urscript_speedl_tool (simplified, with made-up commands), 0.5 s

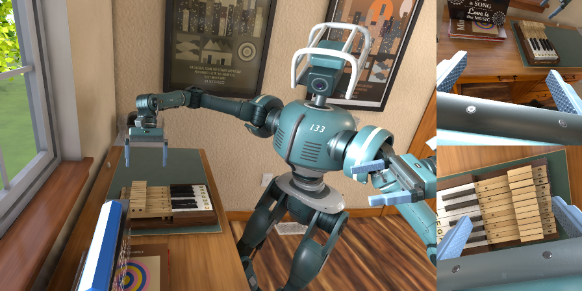R -198 431 804, 10 91 -41, -98 1 -22, 110. L 370 274 519, -90 41 15, 12 -9 99, 110. Base. Camera 631, 4 39 92, 99 -11 0

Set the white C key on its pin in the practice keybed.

halt
